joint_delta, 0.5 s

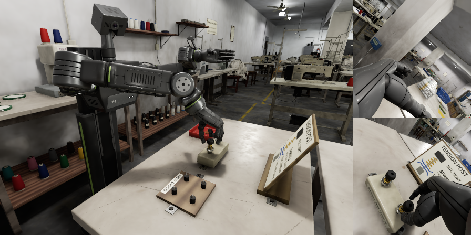R joints 108 32 -113 77 -87 46 -156, 659 -136 78, 0 0 -100, 92 39 0, 19, tips 12 17 105, 13 62 105, 5 37 62, -8 34 56, -18 33 50. L joints 94 58 -72 128 17 -78 164, 572 190 339, 85 -52 0, -52 -85 -2, 81, tips 13 10 103, 18 -89 104, 3 -90 105, -11 -90 102, -24 -88 86. Torso joints 620. Base. Camera 841 -642 348, -49 80 -34, 85 52 0

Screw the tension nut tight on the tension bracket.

R504496495500492503524489t501505499i500491500m500500500l500500500 B500500500
